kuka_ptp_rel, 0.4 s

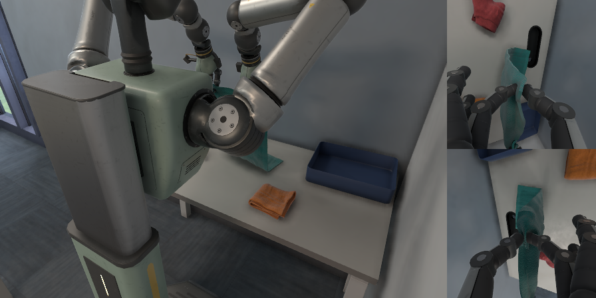R joints 141 26 -111 124 -69 16 6, 490 -92 344, 39 0 -92, -92 0 -39, 2, tips 0 -6 145, 23 78 145, 0 13 147, -23 77 145. L joints 141 25 -110 123 -69 17 6, 488 82 349, 39 0 -92, 92 -1 39, 1, tips 0 8 145, 23 -77 145, 0 -10 148, -23 -78 145. Torso joints 678. Base. Camera -407 -509 726, 72 45 -52, 52 -85 -1

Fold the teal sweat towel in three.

R: PTP_REL {A1 -5.10, A2 0.39, A3 1.70, A4 8.79, A5 1.83, A6 2.06, A7 8.73}
R: GRIP(0.0)
L: PTP_REL {A1 -5.32, A2 0.93, A3 2.14, A4 8.82, A5 1.84, A6 2.53, A7 8.86}
L: GRIP(0.0)
